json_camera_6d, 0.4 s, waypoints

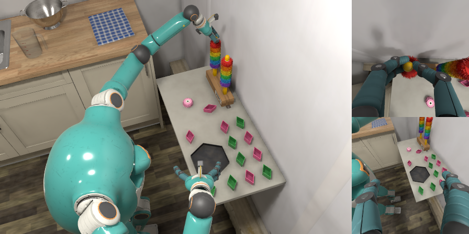R 75 179 1117, 1 -28 96, 100 -4 -2, 126, tips 0 -75 146, 12 74 147, -12 74 147. L 203 -396 1623, 57 30 76, 29 79 -54, 9, tips 0 11 144, 12 -10 145, -12 -19 146. Base. Camera 1349, -7 -62 -78
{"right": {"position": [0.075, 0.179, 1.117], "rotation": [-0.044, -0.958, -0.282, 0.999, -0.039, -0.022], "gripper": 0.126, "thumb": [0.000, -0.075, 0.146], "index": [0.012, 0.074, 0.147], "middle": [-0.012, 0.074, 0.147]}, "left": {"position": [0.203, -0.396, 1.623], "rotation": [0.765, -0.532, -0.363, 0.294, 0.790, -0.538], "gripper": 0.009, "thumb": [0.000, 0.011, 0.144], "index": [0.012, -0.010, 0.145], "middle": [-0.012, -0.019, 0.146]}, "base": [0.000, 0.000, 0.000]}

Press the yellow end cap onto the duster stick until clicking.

{"right": {"position": [0.076, 0.176, 1.116], "rotation": [-0.046, -0.959, -0.280, 0.999, -0.041, -0.024], "gripper": 0.126, "thumb": [0.000, -0.075, 0.146], "index": [0.012, 0.074, 0.147], "middle": [-0.012, 0.074, 0.147]}, "left": {"position": [0.205, -0.399, 1.623], "rotation": [0.778, -0.527, -0.342, 0.292, 0.785, -0.546], "gripper": 0.000, "thumb": [0.000, -0.012, 0.131], "index": [0.012, 0.008, 0.137], "middle": [-0.012, 0.004, 0.138]}, "base": [-0.001, 0.001, 0.000]}
